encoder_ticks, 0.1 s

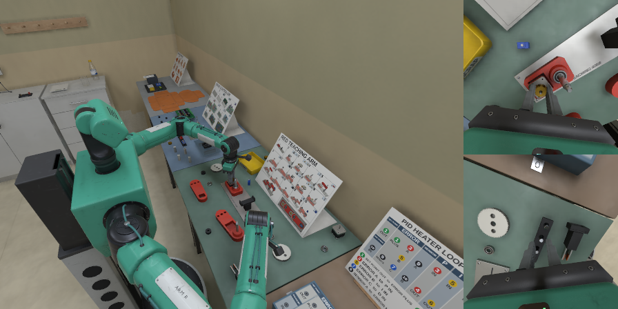R joints 82 70 -89 126 84 -86 -64, 452 -324 862, 0 0 -100, -87 -50 0, 23. L joints 79 36 -83 105 82 -93 23, 557 131 863, 0 0 -100, -71 -71 0, 22. Torso joints 559. Base. Camera 183 -775 1713, 32 75 -58, 91 -42 -4
2980,2843,1038,3478,3002,1067,1319,23,2946,2456,1106,3244,2976,992,2314,22,559,0,0,2048

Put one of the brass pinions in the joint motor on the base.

2980,2843,1038,3478,3002,1067,1319,23,2945,2456,1105,3244,2975,993,2314,37,559,0,0,2048
